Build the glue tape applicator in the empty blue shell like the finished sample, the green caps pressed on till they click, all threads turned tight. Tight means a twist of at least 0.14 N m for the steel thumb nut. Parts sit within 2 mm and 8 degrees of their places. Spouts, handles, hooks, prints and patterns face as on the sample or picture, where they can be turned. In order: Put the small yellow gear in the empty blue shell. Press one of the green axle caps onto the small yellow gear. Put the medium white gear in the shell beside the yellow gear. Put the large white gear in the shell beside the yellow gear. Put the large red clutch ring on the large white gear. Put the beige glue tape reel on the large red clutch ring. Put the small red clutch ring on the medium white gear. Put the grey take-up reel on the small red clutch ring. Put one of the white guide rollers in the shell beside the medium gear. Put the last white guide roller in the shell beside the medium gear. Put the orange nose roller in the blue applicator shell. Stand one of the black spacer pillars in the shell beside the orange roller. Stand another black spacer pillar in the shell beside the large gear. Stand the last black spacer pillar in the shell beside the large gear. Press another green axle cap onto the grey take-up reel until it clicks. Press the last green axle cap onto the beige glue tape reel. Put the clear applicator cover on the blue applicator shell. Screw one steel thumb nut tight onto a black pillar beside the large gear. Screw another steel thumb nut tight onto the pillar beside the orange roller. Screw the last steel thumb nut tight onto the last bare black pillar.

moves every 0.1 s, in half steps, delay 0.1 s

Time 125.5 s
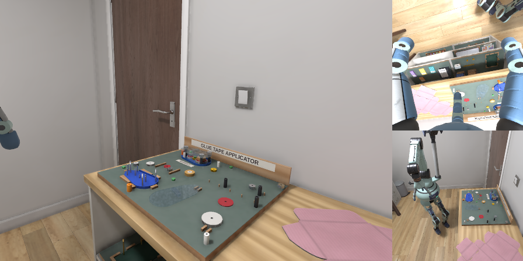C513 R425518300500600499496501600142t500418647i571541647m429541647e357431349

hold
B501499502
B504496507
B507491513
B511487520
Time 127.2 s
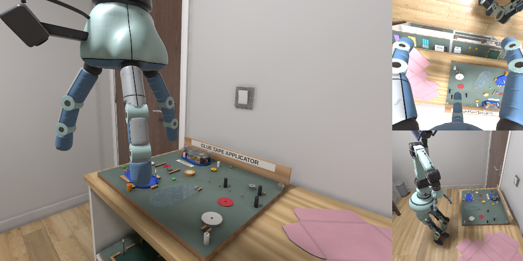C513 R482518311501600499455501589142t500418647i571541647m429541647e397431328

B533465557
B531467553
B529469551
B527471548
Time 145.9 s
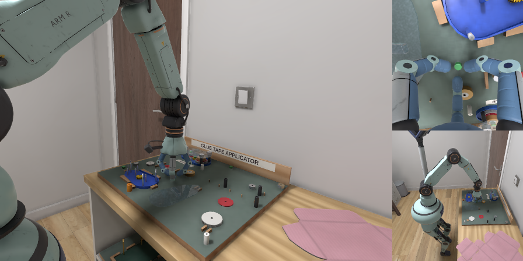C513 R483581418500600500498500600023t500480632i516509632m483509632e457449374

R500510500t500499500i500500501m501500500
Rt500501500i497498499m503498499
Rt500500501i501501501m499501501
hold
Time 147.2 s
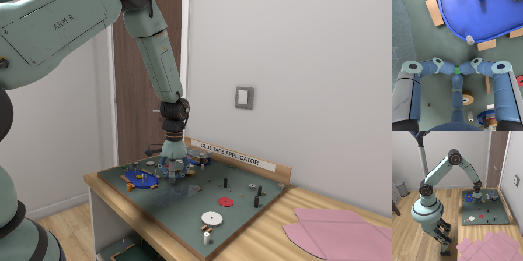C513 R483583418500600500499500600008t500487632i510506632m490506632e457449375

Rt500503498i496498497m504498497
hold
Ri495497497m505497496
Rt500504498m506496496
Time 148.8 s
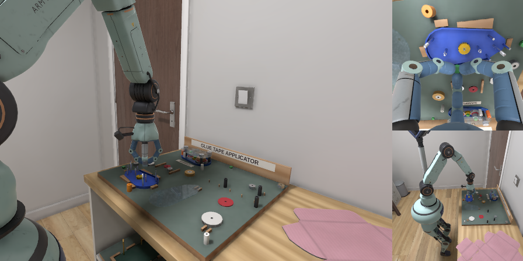C513 R456571418501600500478500598008t500487632i510506632m490505632e441438370

R486534501501492502500
R499522498
hold
R500500500
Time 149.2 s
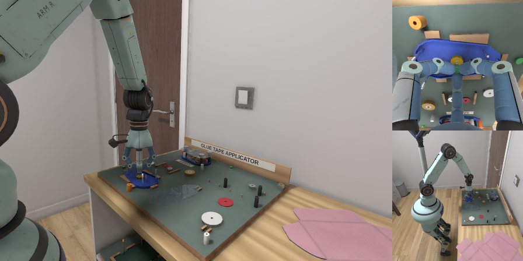C513 R454576418500600500474500597008t500487632i510506632m490505632e441440373

hold
hold
R500504500
R500508500
R500510500
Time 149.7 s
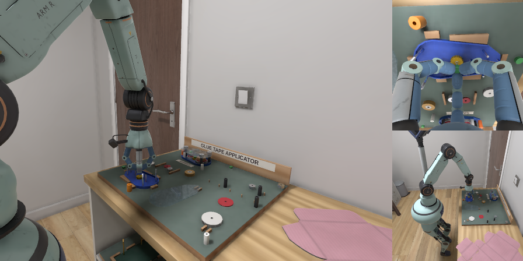C513 R454576418500600500475500597008t500487632i510506632m490505632e441440374

R502510499
R503510500
R501510502
R501508502
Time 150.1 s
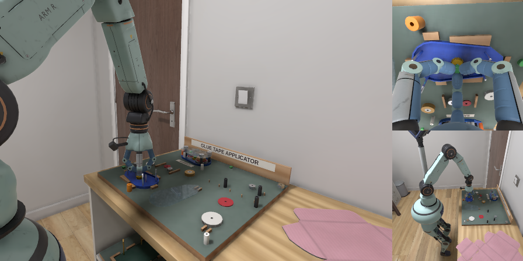C513 R454578418500600500475500597008t500487632i510506632m490505632e442441375

R500508500
hold
R500502500
hold
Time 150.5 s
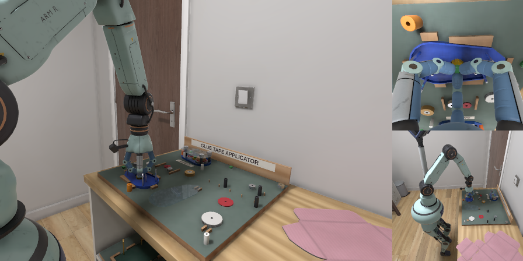C513 R454580419500600500475500597008t500487632i510506632m490505632e442442376

hold
R500506500t500508495i489492491m511495492
R500512500t500513491i483489485m517491486
R500518500t500514490i482488483m518490484
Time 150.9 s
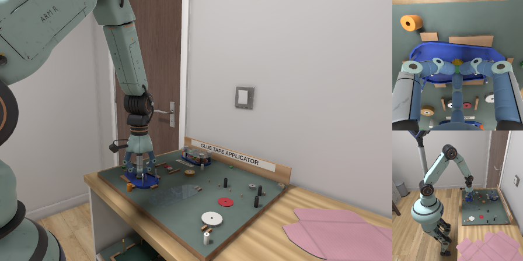C513 R454580419500600500475500597008t500487632i510506632m490505632e442443376

R500522500
R500522500t500514490i481489483m519489483
hold
hold
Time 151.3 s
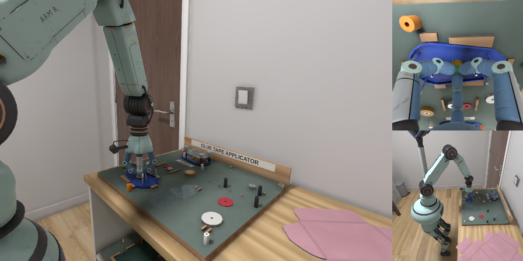C513 R454580418500600501475499597008t500487631i511506631m490505631e442443376

R500514500
R500508500
R500504500
R500500500
R500498500
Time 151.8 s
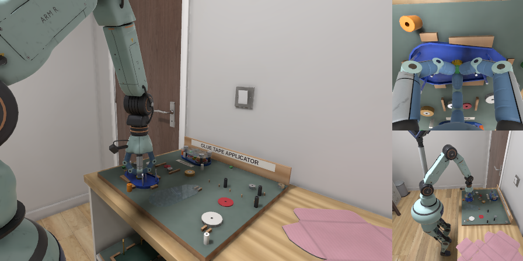C513 R454580418500600500475500597008t500487631i511506632m490505632e442443376

R500496500
hold
hold
hold
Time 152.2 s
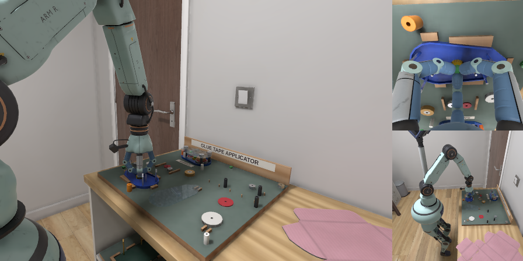C513 R454580418500600500475500597008t500487632i511506632m490505632e442442375

R500502500t500512492i484491487m516491487
R500504500t500510493i486492489m513493489
Rt500508494i488493491m511494491
Rt500507495i490494492m510494492
Rt500506496i491495493m509495493
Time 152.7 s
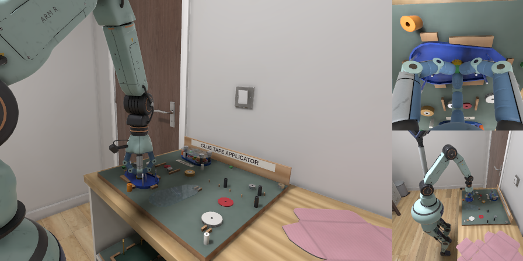C513 R454580418500600500475500597008t500487632i511506632m490505632e442443376

Ri491495494m508495494
Rt500504497i494496495m506497495
Rt500501499i498499499m502499499
Rt500499500i501501500m499501500
Rt500497500i503502500m497502500
Rt500495500i504502500m496502500
Rt500497500m496502500
Ri502501500
Rt500499501m498501501
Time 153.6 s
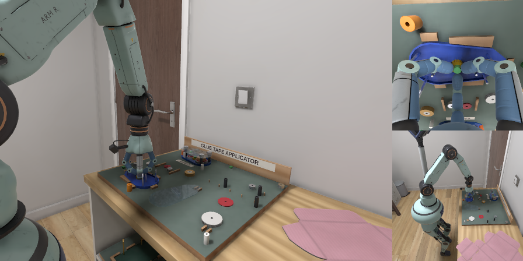C513 R454580418500600500475500597016t500483632i514508632m486508632e442443376

Ri501501501
hold
R500496500
R500484500
R500470503
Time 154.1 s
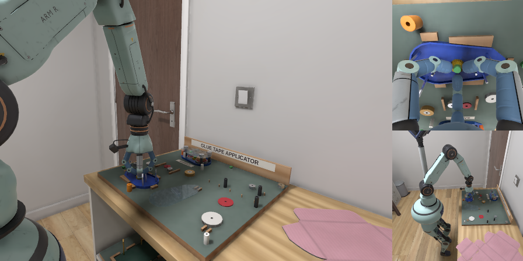C513 R454579419500600500475500597019t500482633i515508633m485508633e442442375

R500454517500504500500
R502450533500508500500
R503468560500510500500
R505490584498512501500
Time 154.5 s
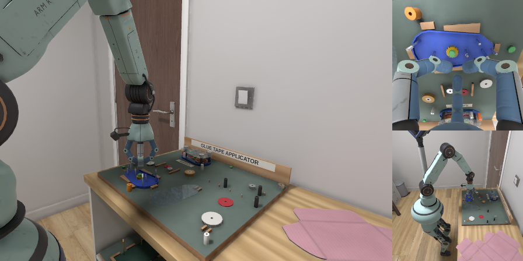C513 R454570424500600500478500598019t500482633i515508633m485508633e440439372

R504500596498512501500
R505506594500510500500
R503520578502510499500
R503534560502512499500
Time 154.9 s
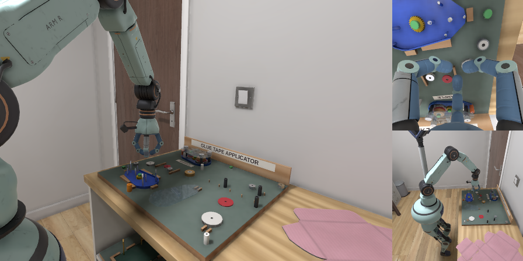C513 R455570444500600499487501599019t500482633i515508633m485508633e440447381

R502540536502512499500
R502536513502510499500
R501520502503506500500
hold
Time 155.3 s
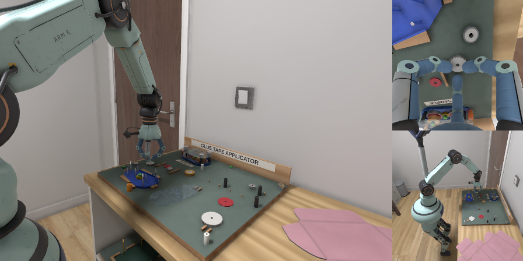C513 R456578450500600500495500600019t500482633i515508633m485508633e441456388

R499500498500500500500
hold
hold
Rt500495500i505503500m495503500
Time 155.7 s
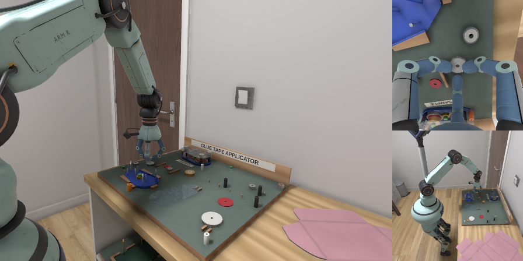C513 R456578450500600500495500600019t500482633i515508633m485508633e441456388

Rt500490500i509506500m491506500
hold
hold
hold
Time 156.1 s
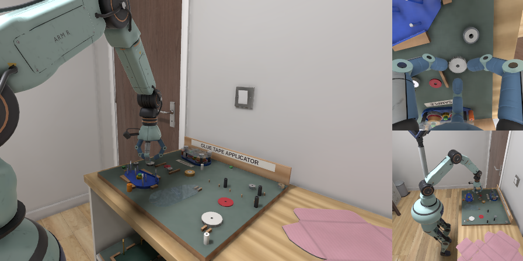C513 R456578450500600500495500600037t500473633i523513633m477513633e441456388

Ri501500500
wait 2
R500502500
R501512502
R502520503
